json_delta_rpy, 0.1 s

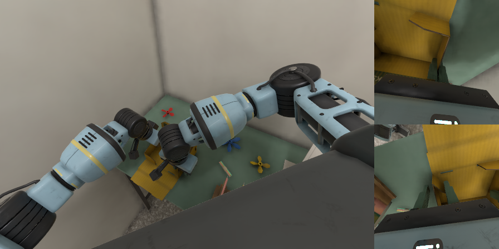R 397 -106 31, 9 -10 -99, 78 62 0, 36. L 547 -58 31, 24 -32 -92, 79 61 -1, 1. Base. Head -21 50. Camera 134 -28 597, 61 -23 -76, -36 -93 0

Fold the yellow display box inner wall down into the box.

{"right": {"position": {"x": -6.6, "y": 7.9, "z": 0.0}}, "left": {"position": {"x": 0.0, "y": 0.0, "z": -0.5}, "grip": 0.00}}
